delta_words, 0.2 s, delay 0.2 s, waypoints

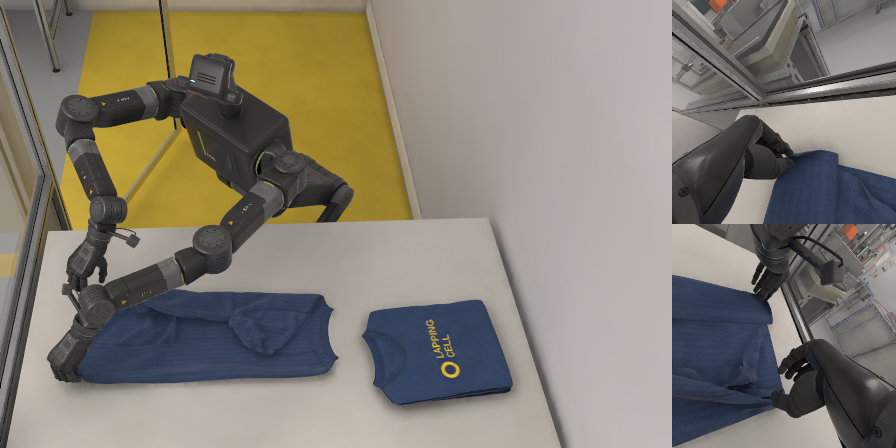R -512 1589 1109, 1 100 1, -59 2 -81, 27, tips 15 26 124, 21 68 125, 4 68 125, -13 68 122, -28 69 109. L -529 1625 877, 0 100 -1, 69 0 72, 0, tips 14 -39 126, 21 -54 127, 1 -53 127, -13 -47 122, -28 -49 109. Base. Camera 2465, 6 76 65, 100 -8 0

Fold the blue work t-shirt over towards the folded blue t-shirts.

R right 20 up 1 near 16 cw 7 open 1t500500500i500500500m500500500r501500500l500500500 L right 0t505462480i498523490m504513493r500500500l500499500 B500500500
